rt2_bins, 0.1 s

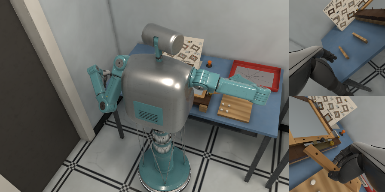R 387 -348 151, 0 0 -100, 92 40 0, 19, tips 16 29 124, 22 63 125, 4 64 125. L 151 490 196, 0 0 -100, -100 0 0, 96, tips 15 12 123, 21 -106 124, 4 -106 125. Base. Camera -910 -423 1401, 60 35 -72, 41 -91 -9

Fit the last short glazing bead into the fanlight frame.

0 130 147 128 128 129 141 244 128 128 128 128 128 128 128 128 128 128 128 128 128 128 128 0 128 128 128 128 128 128 128 128 128 128 128 128
